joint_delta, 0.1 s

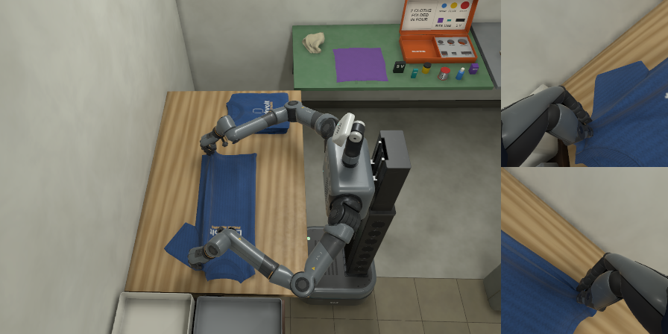R joints 41 57 -37 96 48 -68 39, 677 -288 80, -2 0 -100, 100 0 -2, 0, tips 16 37 124, 24 51 125, 6 51 125, -13 48 121. L joints 38 59 -34 98 48 -69 38, 663 296 80, -3 0 -100, -100 0 3, 0, tips 16 -35 124, 24 -51 125, 6 -52 125, -13 -48 121. Torso joints 578. Base. Camera 347 994 1758, 6 -58 -81, -100 -3 -5

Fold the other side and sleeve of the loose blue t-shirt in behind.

R501520517531530461501500t505531486i498481491m500491495r500500500 L498521516535523464505500t504467485i498519491m500510494r500500500 B500500500
